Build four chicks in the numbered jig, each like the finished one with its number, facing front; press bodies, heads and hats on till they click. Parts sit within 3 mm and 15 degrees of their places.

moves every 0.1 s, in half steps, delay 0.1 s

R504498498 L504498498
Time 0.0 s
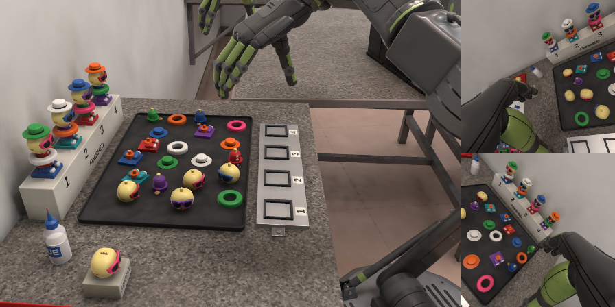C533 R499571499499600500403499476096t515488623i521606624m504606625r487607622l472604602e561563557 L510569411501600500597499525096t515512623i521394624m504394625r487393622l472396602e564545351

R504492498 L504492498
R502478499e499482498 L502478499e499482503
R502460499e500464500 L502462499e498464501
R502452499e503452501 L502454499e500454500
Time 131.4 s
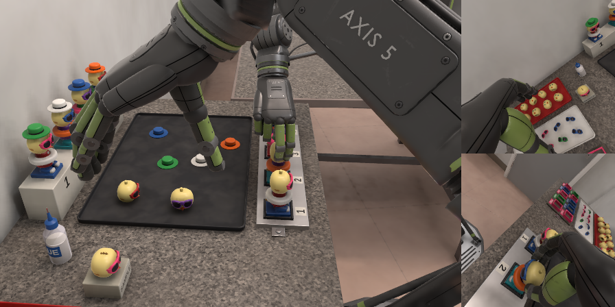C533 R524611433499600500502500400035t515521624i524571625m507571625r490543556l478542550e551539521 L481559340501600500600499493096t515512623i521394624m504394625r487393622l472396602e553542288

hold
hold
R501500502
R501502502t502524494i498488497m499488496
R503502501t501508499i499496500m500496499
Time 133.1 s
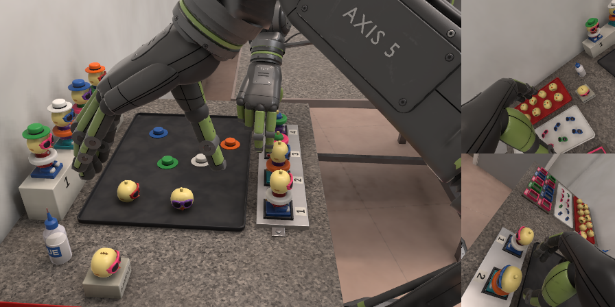C533 R514604429499600500473500404052t515513624i524580625m507581626r490541564l478540557e549531517 L481559340501600500600499493096t515512623i521394624m504394625r487393622l472396602e553541288

R437506475500564500500
R436510473501564502500
R436512473501564502500l501500501e461522448
R436516473498564501500e462528445
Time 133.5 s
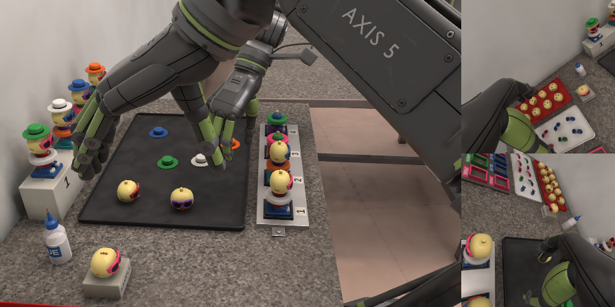C533 R500605424500600501432501427052t515513624i524580625m507581626r490541566l478540559e541530508 L481559340501600500600499493096t515512623i521394624m504394625r487393622l472396602e553541288

R437520475498564501500e462534441
R435524476501564502500e462536432
R437528475501564502500e464536422
R445532478500558500500e470532421
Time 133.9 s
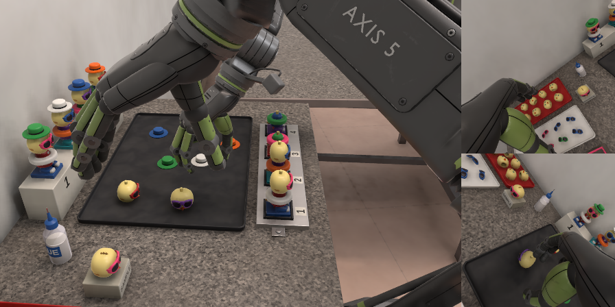C533 R486610418500600500406500466052t515513624i524580625m507581626r490541566l479540560e533536495 L481559340501600500600499493096t515512623i521394624m504394625r487393622l472396602e553541288

R454528483500548500500
R476520492500528500500
hold
hold
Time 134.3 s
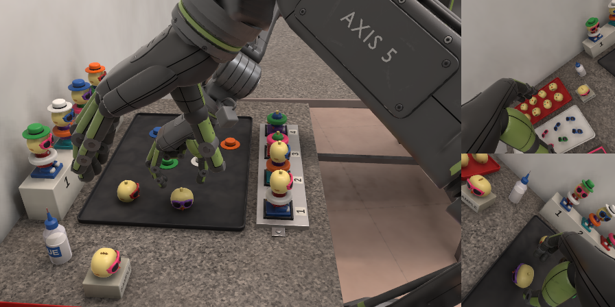C533 R476616414501600500400501499052t515513624i524580625m507581626r490541566l479540560e528542482 L481559340501600500600499493096t515512623i521394624m504394625r487393622l472396602e553542288

hold
R501520502
R501542502
R501544502
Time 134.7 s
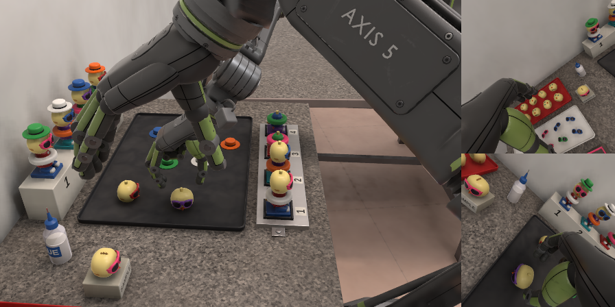C533 R476617414500600500400500499052t515513624i524580625m507581626r490541566l479540560e528543481 L481559340501600500600499493096t515512623i521394624m504394625r487393622l472396602e553542288

R503532501t500505500i500495500m500494500
R503516501
R504506503t500505500i500495500
Rt500504500i500495500m500494500
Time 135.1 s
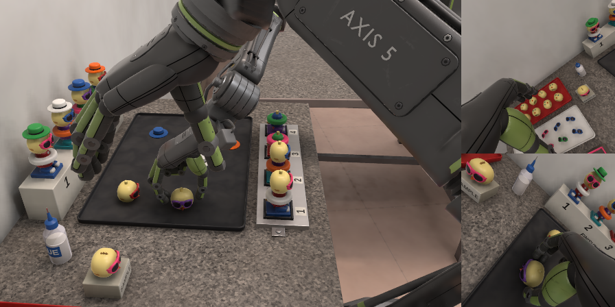C533 R476625414500600500400500499045t515516624i524577625m507576626r490541566l479540560e528548480 L481559340501600500600499493096t515512623i521394624m504394625r487393622l472396602e553542288

Rt500504500i500495500m500494500
Rt500504500i500495500
Rt500499500i500495500m500500499
Rt500505499i499498499m499496498
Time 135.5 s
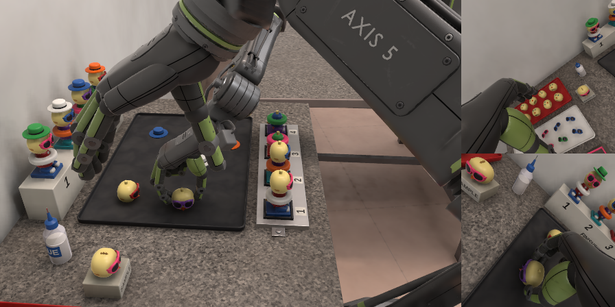C533 R476625414500600500400500499038t515518625i524572625m507572626r490541566l479540560e528548480 L481559340501600500600499493096t515512623i521394624m504394625r487393622l472396602e553542288

R503494501t501518496i499493498m499491497r500500497l500500498
R505472506500496500500t503529493i498489497m499486496e500478504
R512448512500492500500t502523495i499490498m500489497l501500497 Le499502503
R527434527500480500500t502524494i499489497m500488496r500500497
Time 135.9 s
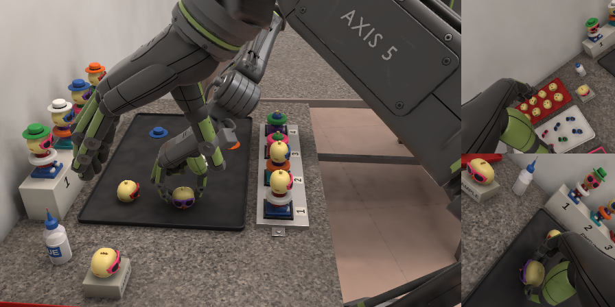C533 R476623414501600500400501498035t515520624i524571625m506570625r490541564l479540558e528546481 L481559340501600500600499493096t515512623i521394624m504394625r487393622l472396602e553541288

R546438540500466500500t502525494i498487497m500487496l501500498
R557440552498454501500t502526493r500500497l500500498e538450592
R567456559500448500500t503529492i498486497m499485495r500500497l500500498e547454593
R570468561500446500500t503531490i498485496m499485494l500500498
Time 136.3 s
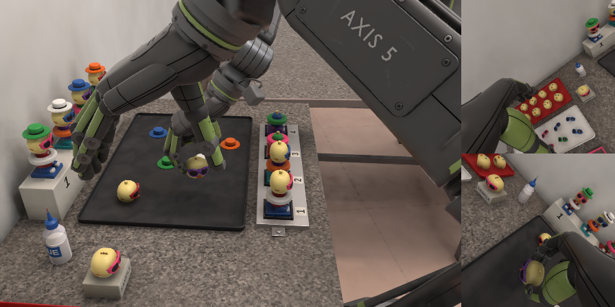C533 R484610422500600500403500475035t515520624i524570625m506570625r490541562l479540556e534537496 L481559340501600500600499493096t515512623i521394624m504394625r487393622l472396602e553542288

R571476563499444498500r500500497l500501498
R574484564499442498500l500501498
R574488564499442498500
R571492563499444498500r499501498l500501498
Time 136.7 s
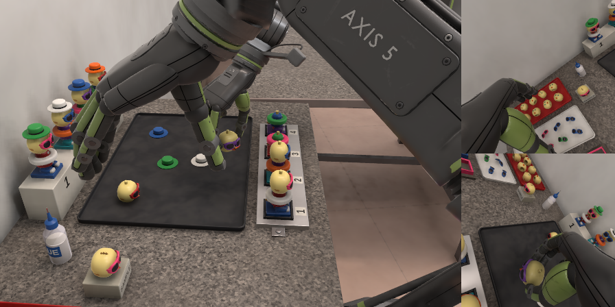C533 R499605435500600500421500438034t515521624i523570625m505570625r491540558l479540553e547530516 L481559340501600500600499493096t515512623i521394624m504394625r487393622l472396602e553542288

R568494562500446500500
R567498561500446500500e568520553
R567502561499444498500r500502499e569540551
R563502556499448498500
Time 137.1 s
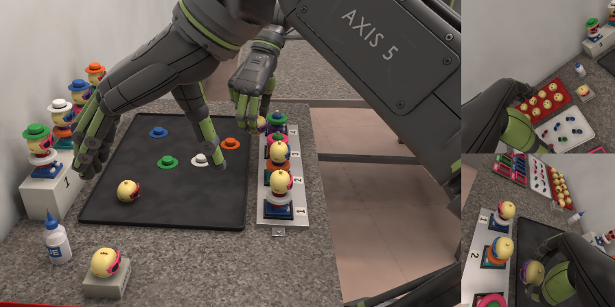C533 R514604448499600500452500412034t515521624i523570625m505570625r490541557l478541551e563530529 L481559340501600500600499493096t515512623i521394624m504394625r487393622l472396602e553542288

R554502547499456498500
R535500530499472498500
R515502513
R504500503502498499500
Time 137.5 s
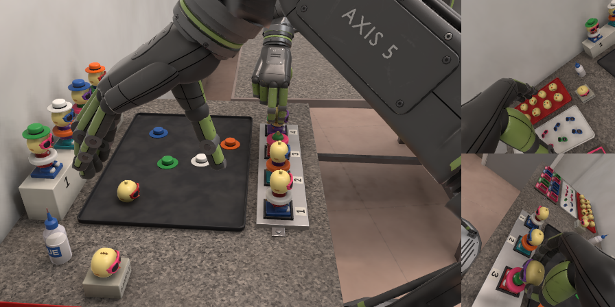C533 R525605458500600499482499402034t515521624i523570625m505570625r490543556l478541551e574536536 L481559341501600500600499493096t515512623i521394624m504394625r487393622l472396602e553542288

hold
R502498499
R502504499500498500500
R501514497t502530491
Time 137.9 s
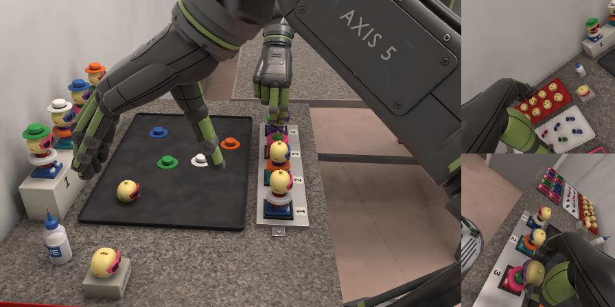C533 R525605458500600500482500402034t515521624i523570625m505570625r490543556l478541551e574536536 L481559340501600500600499493096t515512623i521394624m504394625r487393622l472396602e553542288

R501520497500498500500
R502518499
R502514499
R503514501
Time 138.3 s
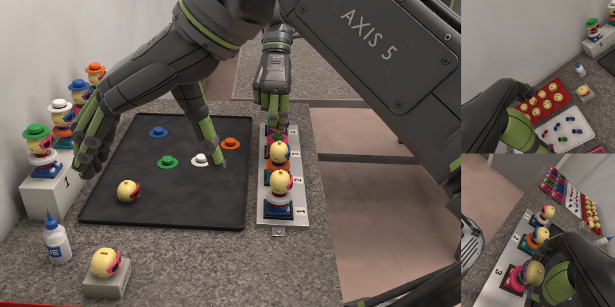C533 R525609458500600500484500401034t514521624i523570625m505570625r490543556l478541551e573537535 L481559340501600500600499493096t515512623i521394624m504394625r487393622l472396602e553542288

R503510501
hold
hold
hold
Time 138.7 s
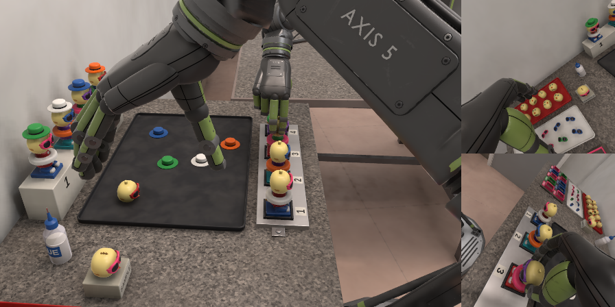C533 R525611458500600500484500401034t514521624i523570625m505570625r490543556l478541551e572538535 L481559340501600500600499493096t515512623i521394624m504394625r487393622l472396602e553542288

hold
hold
R502496499
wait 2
R502506499
R502512499500502500500
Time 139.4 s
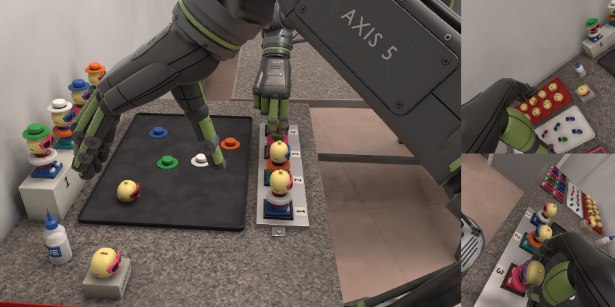C533 R525611458500600500484500401034t514521624i523570625m505570625r490543556l478541551e572538535 L481559340501600500600499493096t515512623i521394624m504394625r487393622l472396602e553542288

R502514499
R503518501
hold
hold
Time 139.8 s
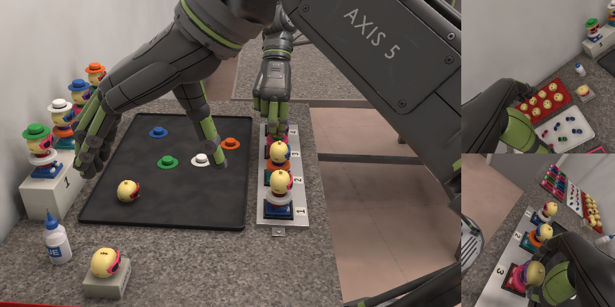C533 R525612457500600500483500401034t514520624i523570625m505569624r490543556l478541551e572539535 L481559340501600500600499493096t515512623i521394624m504394625r487393622l472396602e553542288

R503508501
R503500501
R501494502500500500500
R503492501
R503492501e499492498
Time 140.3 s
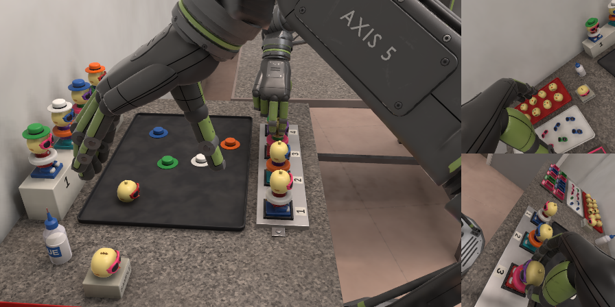C533 R525612457500600501483501401034t514520624i523570625m505569625r490543556l478541551e572539535 L481559340501600500600499493096t515512623i521394624m504394625r487393622l472396602e553542288

hold
R502496499
hold
hold
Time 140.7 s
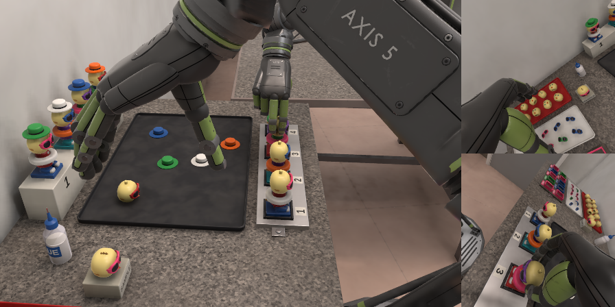C533 R525611457500600500483500401034t514520624i523570625m505569625r490543556l478541551e572538535 L481559340501600500600499493096t515512623i521394624m504394625r487393622l472396602e553542288

R503500501
R503502501t503524494i499489497m500489496
R503502501t501508499i500496499m500496499
Rt500499500i500501500m500501500
R502500499t500497500i500503500m500503500
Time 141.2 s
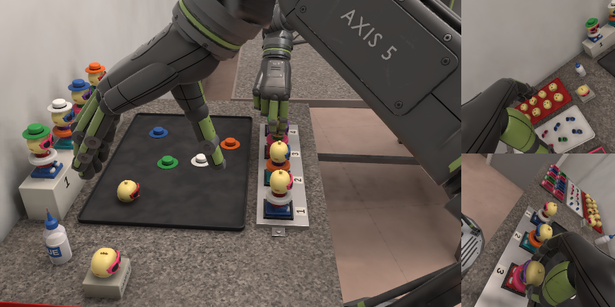C533 R525612458500600500483500401035t514520624i524570625m505569625r490543556l478541551e572538535 L481559340501600500600499493096t515512623i521394624m504394625r487393622l472396602e553542288

Rt500496500i500505500m500505500
R503496501t500493500i500510500m500510500r500500503l500500503
R500490500t501495500i500507500m501508500r500499504l500499503
R491472495500504500500t501498500r500498507l501498506
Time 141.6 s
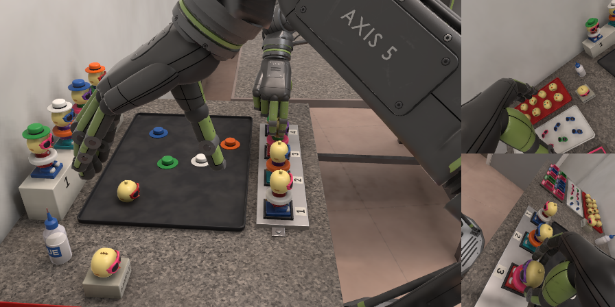C533 R525612458500600500483500401045t514515624i524576625m505575625r490543556l478541551e572538535 L481559340501600500600499493096t515512623i521394624m504394625r487393622l472396602e553542288

R479456488500510500500l500499504
R455458477500522500500r500500503l500500503
R435472467500532500500r500500502l500500502
R423484462500536500500r500500502e441468462
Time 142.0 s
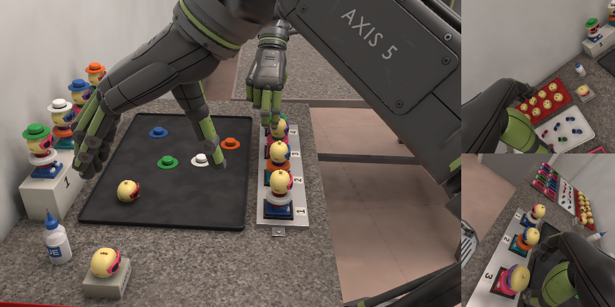C533 R520605455500600500475500403052t515513624i524580625m506580625r490541563l478540557e569535533 L481559340501600500600499493096t515512623i521394624m504394625r487393622l472396602e553542288

R423492460501536502500r500499503
R423496462501536502500r500500502l500500501
R423500462500536500500r500499501
R423502462501536502500
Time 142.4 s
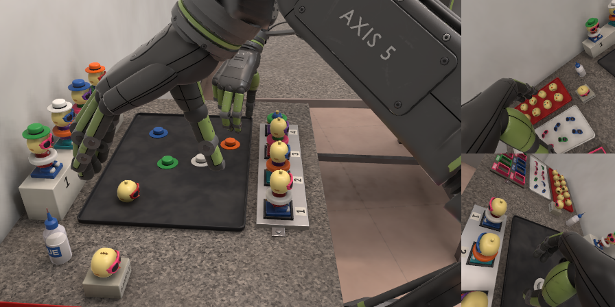C533 R503603446500600501450501413052t515513624i524580625m506580625r490541566l478540558e556529524 L481559340501600500600499493096t515512623i521394624m504394625r487393622l472396602e553542288

R426504463501536502500l501499501
R424508464499536503500e445492433
R424512464498536501500e449496432
R423512462500536500500
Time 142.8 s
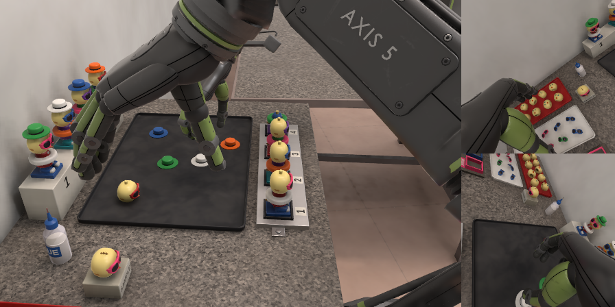C533 R486604438500600501429501430052t515513624i524580625m506580625r490540566l479539560e544526511 L481559340501600500600499493096t515512623i521394624m504394625r487393622l472396602e553542288

R424514464501538502500
R423516462501538502500
R424522464501536502500
R423526464499536503500
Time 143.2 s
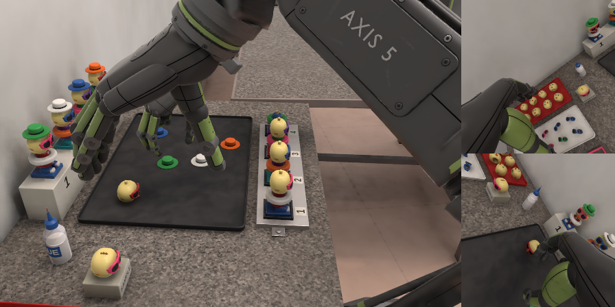C533 R469607430501600501412501452052t515513624i524580625m506580625r490540566l479539560e534529495 L481559340501600500600499493096t515512623i521394624m504394625r487393622l472396602e553542288

R425528465499536503500e468552416
R436528469501532502500e477554420
R448526476500526500500
R471516487500516500500
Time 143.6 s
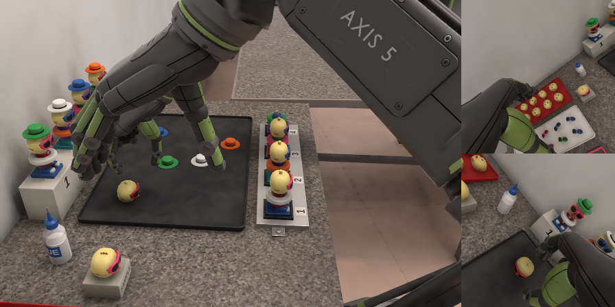C533 R453613422500600500403501475052t515513624i524580625m506580625r490540566l479539560e528538478 L481559340501600500600499493096t515512623i521394624m504394625r487393622l472396602e553542288

hold
hold
hold
hold
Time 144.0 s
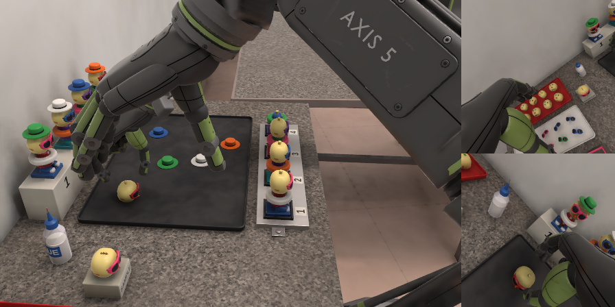C533 R449615420501600500402501482052t515513624i524580625m506580625r490540566l479539560e527542472 L481559340501600500600499493096t515512623i521394624m504394625r487393622l472396602e553542288

hold
R501500502
hold
hold
